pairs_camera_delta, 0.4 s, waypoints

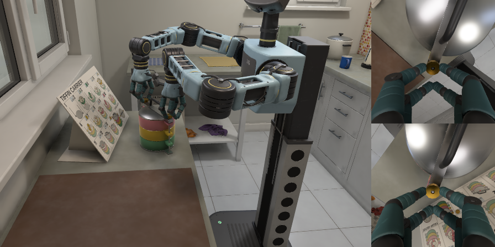R -188 -111 1266, -3 90 44, -58 34 -74, 19, tips 18 -18 130, 19 17 130, -19 5 126, -19 -6 126. L -48 -32 1109, -2 90 44, 59 -34 73, 19, tips 19 17 131, 19 -18 131, -19 -6 127, -19 6 127. Base. Camera 636, 2 -90 -44

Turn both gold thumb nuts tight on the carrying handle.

R: position x=+17 y=-4 z=+5 rotation rx=-1.4 ry=+56.8 rz=+27.8 grip=-14 thumb thumb_x=+0 thumb_y=+15 thumb_z=-5 index index_x=+0 index_y=-22 index_z=-10 middle middle_x=+0 middle_y=-10 middle_z=-4 ring ring_x=+0 ring_y=+10 ring_z=-5 | L: position x=-17 y=+3 z=-7 rotation rx=-1.6 ry=+56.6 rz=+27.6 grip=-14 thumb thumb_x=+0 thumb_y=-8 thumb_z=-3 index index_x=+0 index_y=+12 index_z=-4 middle middle_x=+0 middle_y=+0 middle_z=+0 ring ring_x=+0 ring_y=-2 ring_z=-1
